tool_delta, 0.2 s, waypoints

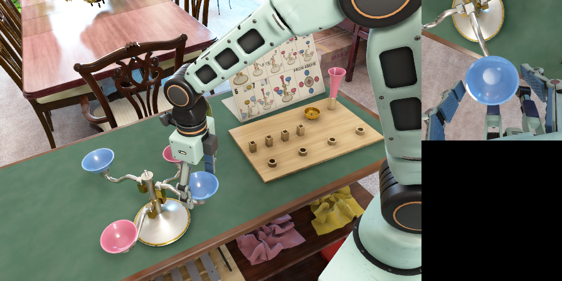R -89 599 541, -4 100 2, 43 0 90, 106. Base. Camera 819, -7 65 76, 99 10 0

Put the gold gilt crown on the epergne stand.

R500506477499501502500
